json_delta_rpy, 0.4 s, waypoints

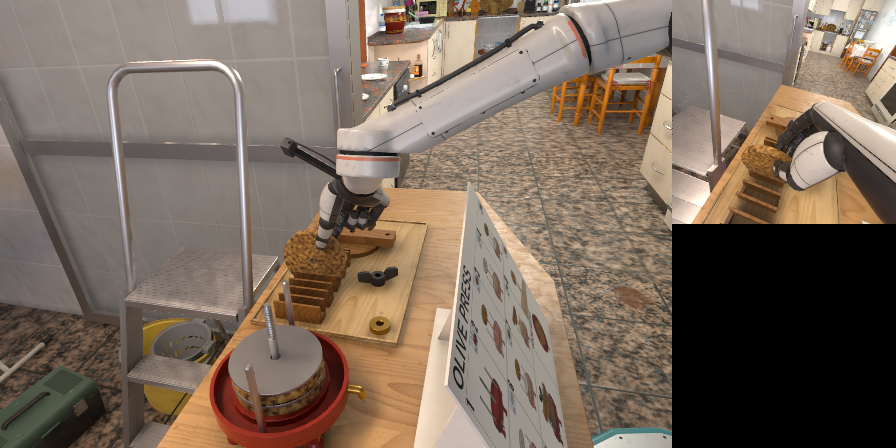R 829 119 128, 42 5 -90, 11 -99 0, 11, tips 21 52 175, 34 84 177, 9 84 176, -14 57 86, -30 57 78. Base. Camera 481 781 555, 39 -79 -47, -91 -40 -7

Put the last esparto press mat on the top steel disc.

{"arm": {"position": {"x": -1.5, "y": 1.6, "z": 69.8}, "rotation": {"roll": 3.2, "pitch": 0.1, "yaw": 0.1}, "grip": 0.00, "thumb": {"thumb_x": 3.1, "thumb_y": 26.8, "thumb_z": -10.2}, "index": {"index_x": -2.4, "index_y": -13.6, "index_z": -4.7}, "middle": {"middle_x": -0.7, "middle_y": -12.5, "middle_z": -5.5}, "ring": {"ring_x": 0.1, "ring_y": 1.4, "ring_z": -5.1}, "little": {"little_x": -0.2, "little_y": 1.5, "little_z": -4.0}}, "base": {"forward": 0.0, "left": 0.1, "turn_left": 0.0}}
